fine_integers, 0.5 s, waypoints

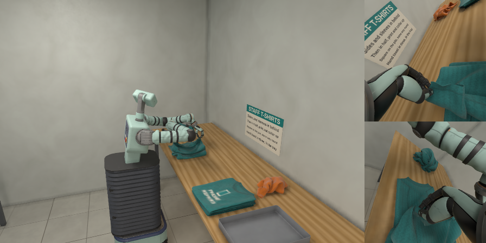R 374 101 127, -1 0 -100, 64 77 -1, 0, tips 13 37 102, 18 47 105, 4 46 104. L 608 104 128, 0 0 -100, -82 57 0, 0, tips 15 -34 102, 18 -47 105, 3 -46 104. Base. Camera -139 -1846 960, 27 91 -31, 96 -29 -1
37409,10097,12706,-10656,-29483,78,0,1311,3665,10221,1799,4734,10479,391,4561,10371,60824,10406,12823,14620,-27772,62,12,1451,-3384,10242,1776,-4664,10473,345,-4648,10408,0,0,0

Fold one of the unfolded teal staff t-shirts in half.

37356,17129,6878,-9727,-29818,-22,0,1441,4984,9631,1658,3633,10031,414,4277,10249,60734,17380,6893,14615,-27754,29,0,1507,-4803,9635,1730,-3549,10018,367,-4246,10210,-5,27,1
